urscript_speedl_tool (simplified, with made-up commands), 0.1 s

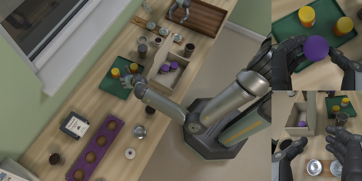R 246 1073 968, -38 50 -78, -90 1 44, 37, tips 0 -29 145, 23 26 146, 0 26 146, -23 26 146. L -48 1182 615, -28 81 51, 88 0 48, 46, tips 0 31 145, 23 -27 146, 0 -33 147, -23 -27 146. Base. Camera 1288, 0 91 42, 100 0 0

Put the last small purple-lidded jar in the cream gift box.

right: speedl(in_tool([0.004, -0.002, 0.002, 0.00, 0.00, 0.00]), a=5)
right: rq_move(179)
right: set_thumb([0.000, 0.000, 0.000])
right: set_index([0.000, 0.000, 0.000])
right: set_middle([0.000, 0.000, 0.000])
right: set_ring([0.000, 0.000, 0.000])
left: speedl(in_tool([-0.150, -0.016, -0.141, 0.08, 0.00, -0.10]), a=5)
left: rq_move(192)
left: set_thumb([0.000, 0.000, 0.000])
left: set_index([0.000, 0.000, 0.000])
left: set_middle([0.000, 0.000, 0.000])
left: set_ring([0.000, 0.000, 0.000])
set_base([0.000, 0.000, 0.00])
